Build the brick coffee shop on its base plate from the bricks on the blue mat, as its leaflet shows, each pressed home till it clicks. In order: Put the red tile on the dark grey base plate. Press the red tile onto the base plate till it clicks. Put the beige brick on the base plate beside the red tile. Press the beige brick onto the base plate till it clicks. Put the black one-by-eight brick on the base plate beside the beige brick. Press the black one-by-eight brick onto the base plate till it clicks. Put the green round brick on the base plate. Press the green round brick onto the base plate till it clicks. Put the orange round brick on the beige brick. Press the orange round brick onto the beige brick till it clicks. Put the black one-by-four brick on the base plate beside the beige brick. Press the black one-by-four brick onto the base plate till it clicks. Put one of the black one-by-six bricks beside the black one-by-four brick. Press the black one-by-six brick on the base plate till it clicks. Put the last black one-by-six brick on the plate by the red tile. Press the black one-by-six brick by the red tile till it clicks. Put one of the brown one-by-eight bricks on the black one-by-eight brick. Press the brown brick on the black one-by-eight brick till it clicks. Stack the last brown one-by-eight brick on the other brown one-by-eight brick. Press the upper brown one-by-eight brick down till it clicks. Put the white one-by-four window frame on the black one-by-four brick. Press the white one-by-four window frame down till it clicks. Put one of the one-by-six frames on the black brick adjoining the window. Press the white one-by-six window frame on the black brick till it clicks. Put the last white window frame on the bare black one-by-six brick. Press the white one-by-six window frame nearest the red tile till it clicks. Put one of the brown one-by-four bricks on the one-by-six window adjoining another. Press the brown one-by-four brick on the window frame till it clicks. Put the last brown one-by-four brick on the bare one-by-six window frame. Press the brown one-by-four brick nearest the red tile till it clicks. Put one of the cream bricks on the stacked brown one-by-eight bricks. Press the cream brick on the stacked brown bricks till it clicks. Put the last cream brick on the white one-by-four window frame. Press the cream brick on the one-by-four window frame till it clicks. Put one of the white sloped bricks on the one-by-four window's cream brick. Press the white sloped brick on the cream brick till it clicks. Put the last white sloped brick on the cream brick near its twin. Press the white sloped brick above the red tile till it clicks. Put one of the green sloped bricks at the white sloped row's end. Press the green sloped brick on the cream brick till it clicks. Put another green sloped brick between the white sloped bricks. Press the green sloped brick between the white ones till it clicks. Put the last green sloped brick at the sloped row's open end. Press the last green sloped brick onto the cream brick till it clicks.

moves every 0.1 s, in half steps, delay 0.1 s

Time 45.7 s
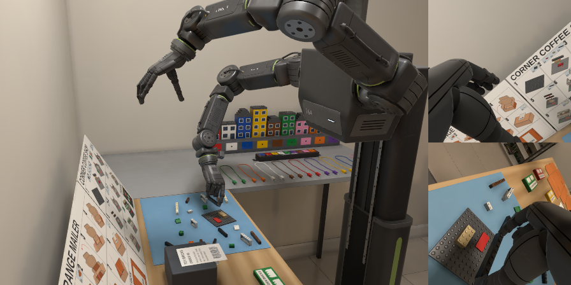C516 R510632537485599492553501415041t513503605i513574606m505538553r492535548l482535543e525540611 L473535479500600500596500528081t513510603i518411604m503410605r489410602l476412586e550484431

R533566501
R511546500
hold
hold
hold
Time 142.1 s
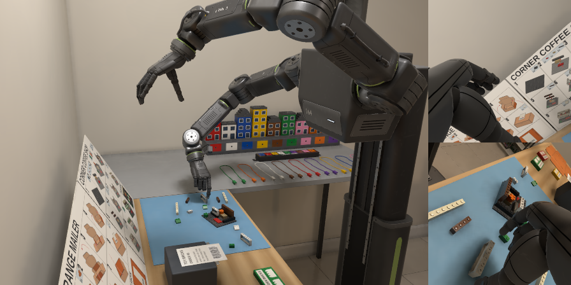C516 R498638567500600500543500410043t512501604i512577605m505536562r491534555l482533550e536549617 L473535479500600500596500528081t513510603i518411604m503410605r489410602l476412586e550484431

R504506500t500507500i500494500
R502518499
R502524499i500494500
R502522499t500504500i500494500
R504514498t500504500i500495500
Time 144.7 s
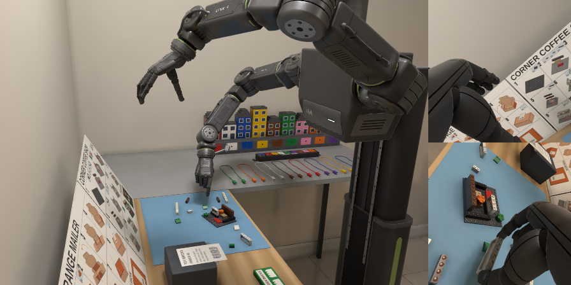C516 R502633559500600502491502400029t512511604i513567605m505537553r492535548l482535543e541543623 L473535479500600500596500528081t513510603i518411604m503410605r489410602l476412586e550484431

R523492458497564499500
R525494457497564499500
R522496456498566501500
R521498456499570503500
R517500458500572504500
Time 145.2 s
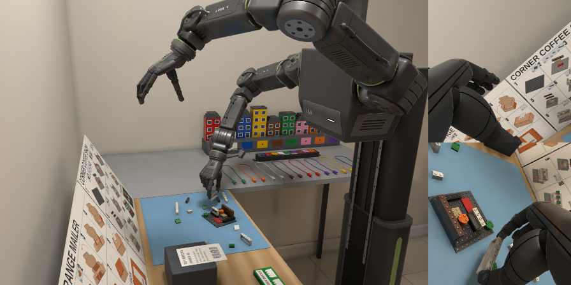C516 R507632550502600501447502415029t512511604i513567605m505537553r492535547l482535543e544544624 L473535479500600500596500528081t513510603i518411604m503410605r489410602l476412586e550484431

R514502461497566503500
R512504467499556503500
R510504478499538503500
hold
hold
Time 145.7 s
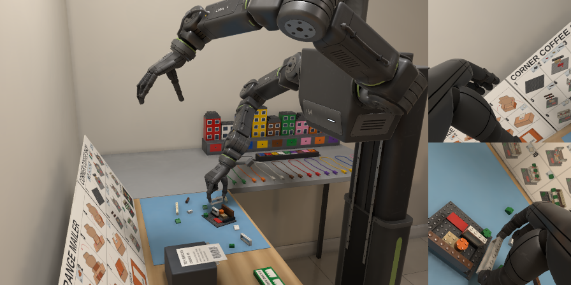C516 R510633543500600500417500444029t512511604i513567605m505537553r492535547l482535543e547555622 L473535479500600500596500528081t513510603i518411604m503410605r489410602l476412586e549484431

hold
hold
R501500497499502498500
R501504497
R501512497
R503520497
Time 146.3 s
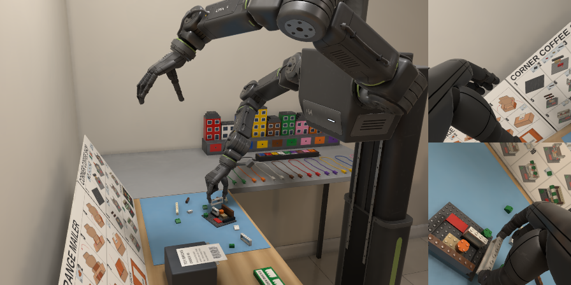C516 R510633543501600500416501445029t512511604i513567605m505537553r492535547l482535543e547556621 L473535479500600500596500528081t513510603i518411604m503410605r489410602l476412586e549484431

R503524497
R503520497
R503514497
R504510498
R504508498
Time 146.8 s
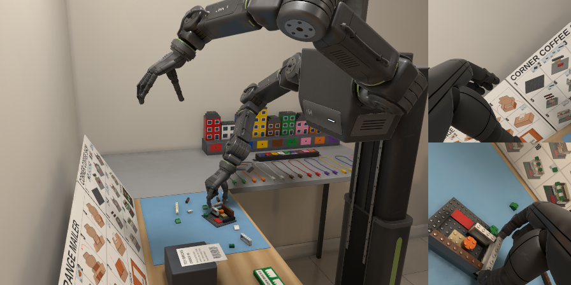C516 R510638543501600500416501445029t512511604i513567605m505537553r492535547l482535543e548558620 L473535479500600500596500528081t513510603i518411604m503410605r489410602l476412586e549484431

R504506498
hold
hold
hold
R502498499
R504496498t502510499r500501499
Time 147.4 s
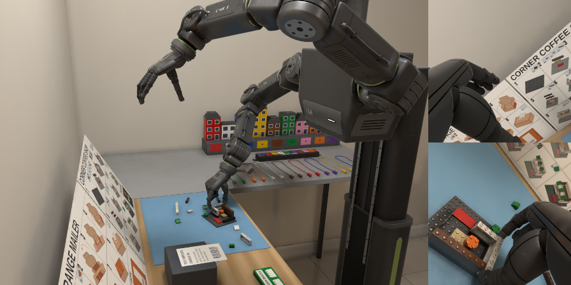C516 R510639542501600500416501445029t512511604i513567605m505537553r492535547l482535543e548559620 L473535479500600500596500528081t513510603i518411604m503410605r489410602l476412586e549484431

hold
R504498498
R501500497
R501502497
hold
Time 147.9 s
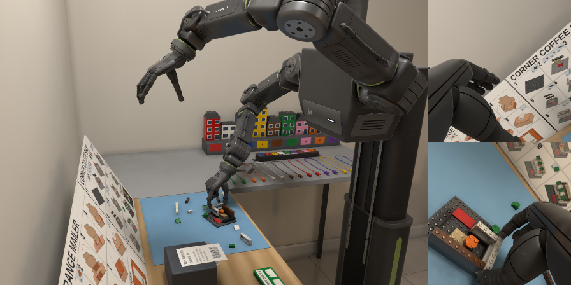C516 R510638542501600500416501445029t513511604i513567605m505537553r492536547l482535542e548559620 L473535479500600500596500528081t513510603i518411604m503410605r489410602l476412586e549484431

hold
R502502499t500507499i501493499
Rt500502500i500498500
R502500499t500499500i500501500
Rt500499500i500502500
R502496499t500498500i500502500
R502492499t500498500i500502500
R502480499t500495500i500506500m500500501r500499501l500499501
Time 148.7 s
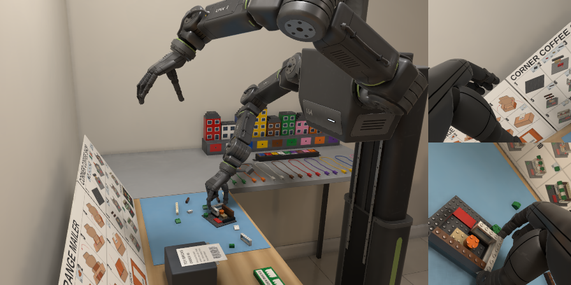C516 R510639542501600500416501445032t513508604i513568605m505537553r492536547l482535542e548559620 L473535479500600500596500528081t513510603i518411604m503410605r489410602l476412586e549484431

R504470498m500499505l501498502
R504474498m500500505r500498505l500499503
Rm500500505r500499504l500499503
R502494499m500500505l500499505
Rr500501503
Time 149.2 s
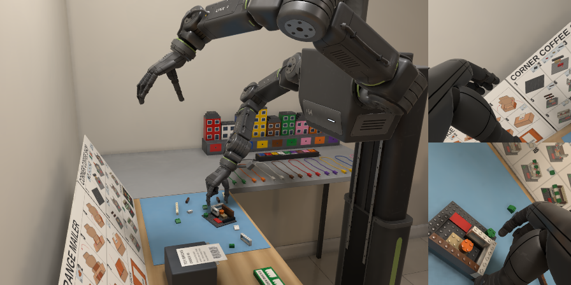C516 R510635542501600500416501445039t513504604i513574605m505537558r492534551l482534545e548557621 L473535479500600500596500528081t513510603i518411604m503410605r489410602l476412586e549484431

Rm500500503r500500503
hold
R512498508499500494500l500500501
R530494520497500482500r500500501
R540492528494500475500r500500501
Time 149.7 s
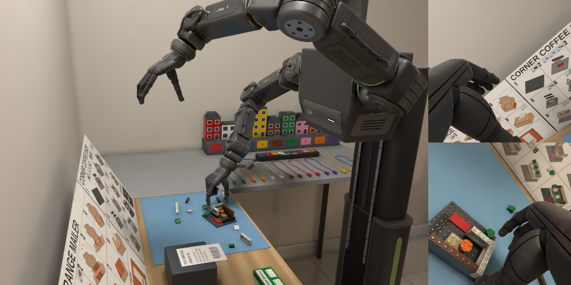C516 R510635543502600500416501445040t513503604i513574605m505537562r492534554l482532549e548557621 L473535479500600500596500528081t513510603i518411604m503410605r489410602l476412586e549484431

R540492528494502476500
R530496520497502482500
R517500510
R508508503
R504518500
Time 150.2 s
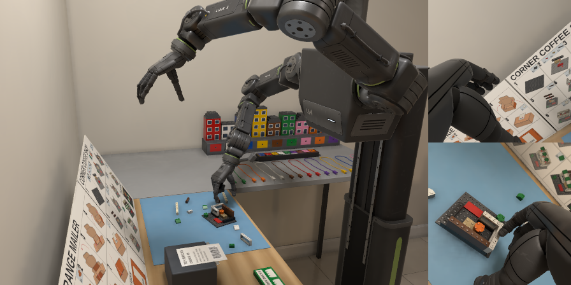C516 R517634547516599497417512446040t513503604i513574605m505537562r492534555l482532550e549550624 L473535479500600500596500528081t513510603i518411604m503410605r489410602l476412586e549484431

R504526500
R505528502
R508530503
hold
R505520502i500502501
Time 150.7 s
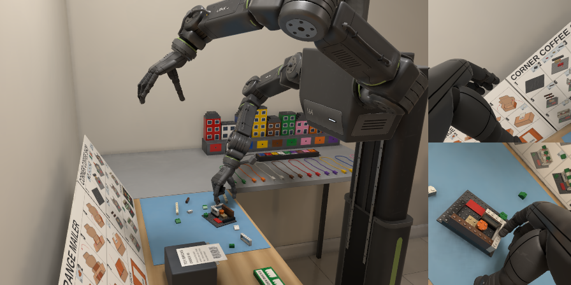C516 R517636547515599495417510445039t513503604i512574605m505537562r492534555l482532550e549552624 L474535479500600500596500528081t513510603i518411604m503410605r489410602l476412586e549484431

R503506501504500494500
R503494501i501502501
R503486501i501502501
R502482499
R504484498
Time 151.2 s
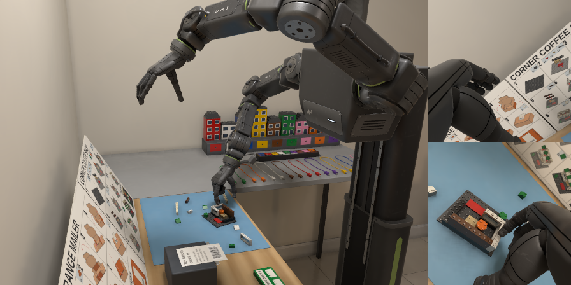C516 R517635548516599496417511445040t513503604i513574605m505537562r492534555l482532550e549551624 L473536479500600500596500528081t513510603i518411604m503410605r489410602l476412586e549484431

hold
Ri500499499
hold
Ri500499500
hold
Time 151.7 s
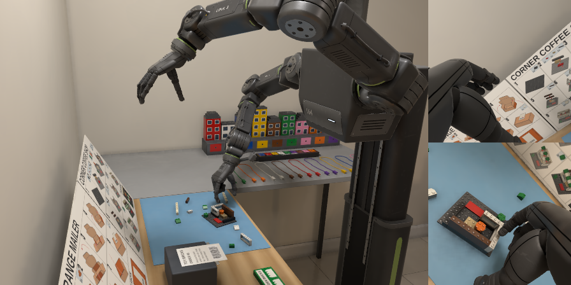C516 R517633548517599496417512445040t513503604i513575605m505537562r492534555l482532550e549550625 L474535479500600500596500528081t513510603i518411604m503410605r489410602l476412586e550484431

hold
R506496482499486503500t500498500i500503500
R512494467497472503500
R517492447498456505500
R520494435498444505500
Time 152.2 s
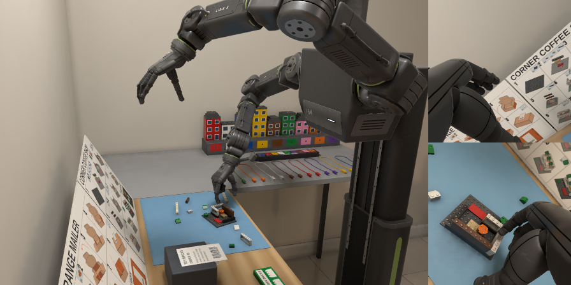C516 R518633545516599497422511438043t513502604i513577605m505537562r492534555l482532550e548551623 L473535479500600500596500528081t513510603i518411604m503410605r489410602l476412586e549484431

R521494426496438506500
R523496425494436507500
R524498424494436507500
R524498424494436507500
R524498424496434506500
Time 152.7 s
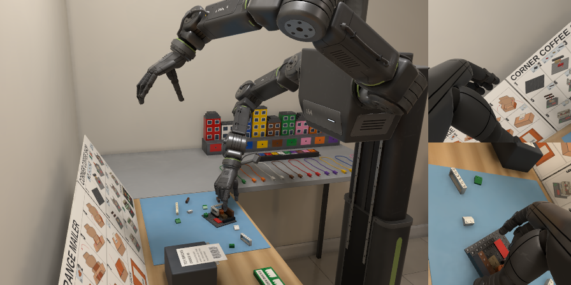C516 R522632531512599500452506412043t513502604i513577605m505537562r492534555l482532550e542556618 L473535479500600500596500528081t513510603i518411604m503410605r489410602l476412586e549484431

R524500424497434508500e440516441
R524500424497434508500
R523502425496436506500
R523504425496436506500
R524506424494436507500
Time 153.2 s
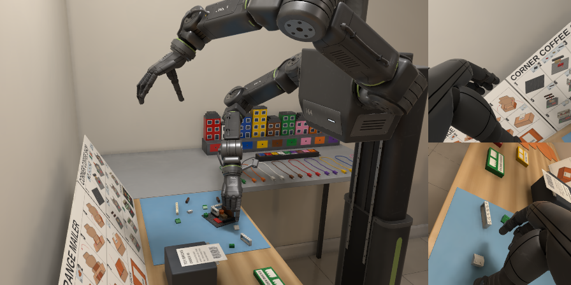C516 R526633516506600502498502400043t513502604i513578605m505537562r492534555l482532550e530560606 L473535479500600500596500528081t513510603i518411604m503410605r489410602l476412586e549484431

R524508424494436507500
R523512427494436507500
R521518437496444506500
R516522450498456505500
R511516469499474503500
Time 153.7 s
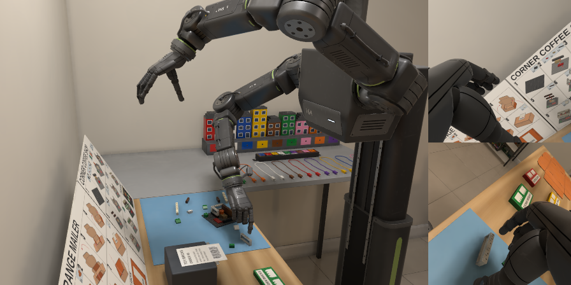C516 R530635500501600500543500410043t513502604i513578605m505537562r492534555l482532550e520563588 L473535479500600500596500528081t513510603i518411604m503410605r489410602l476412586e550484431

R507508486499488503500
hold
hold
hold
hold
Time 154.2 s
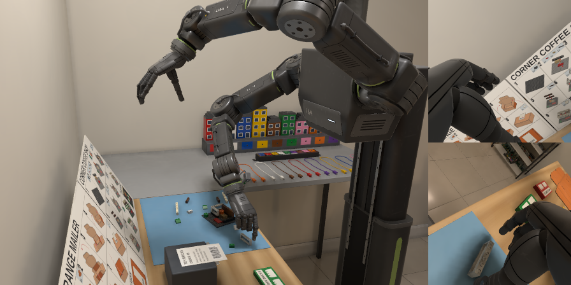C516 R532638496500600500553500415043t513502604i513578605m505537562r492534555l482532550e519564583 L473535479500600500596500528081t513510603i518411604m503410605r489410602l476412586e550484431

hold
hold
R500500500
hold
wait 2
R503512503t500504500i500497500
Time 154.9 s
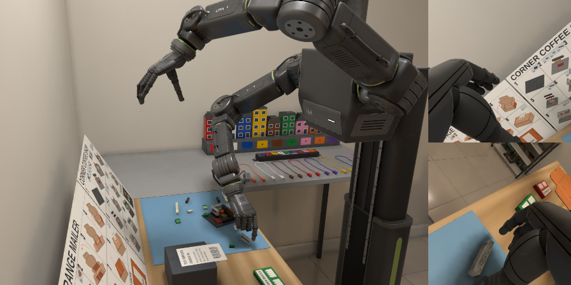C516 R531638496500600500553500415043t513502604i513578605m505537562r492534555l482532550e519564583 L473535479500600500596500528081t513510603i518411604m503410605r489410602l476412586e550484431

R504524505t500506500i500495500
R506526504
R504520500t500505500i500495500
Ri500495500
R502504499t500504500i500495500
